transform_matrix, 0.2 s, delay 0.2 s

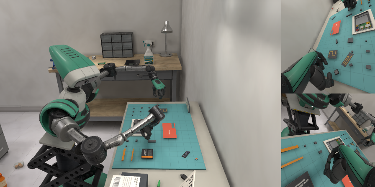R 515 -157 43, 0 0 -100, -51 86 0, 0, tips 18 35 106, 19 55 108, 6 45 63, -10 42 56, -22 41 51. L 585 298 68, 0 0 -100, -62 78 0, 16, tips 17 -25 107, 17 -69 107, 6 -44 74, -10 -40 66, -21 -39 60. Base. Camera 583 -1165 752, -8 91 -40, 100 6 -4
right matrix: -0.861 -0.509 0.003 0.515 -0.509 0.861 -0.001 -0.157 -0.002 -0.003 -1.000 0.043; gripper: 0.000; thumb: 0.018 0.035 0.106; index: 0.019 0.055 0.108; middle: 0.006 0.045 0.063; ring: -0.010 0.042 0.056; little: -0.022 0.041 0.051
left matrix: -0.783 -0.621 -0.003 0.585 -0.621 0.783 0.002 0.298 0.001 0.003 -1.000 0.068; gripper: 0.016; thumb: 0.017 -0.025 0.107; index: 0.017 -0.069 0.107; middle: 0.006 -0.044 0.074; ring: -0.010 -0.040 0.066; little: -0.021 -0.039 0.060
base: 0.000 0.000 0.000

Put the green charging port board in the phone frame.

right matrix: -0.482 -0.876 0.005 0.489 -0.876 0.482 -0.005 -0.112 0.002 -0.007 -1.000 0.042; thumb: 0.019 0.041 0.103; index: 0.020 0.049 0.105; ring: -0.011 0.042 0.057; little: -0.021 0.041 0.051
left matrix: -0.783 -0.622 -0.003 0.585 -0.622 0.783 0.001 0.299 0.001 0.003 -1.000 0.068; index: 0.017 -0.068 0.108
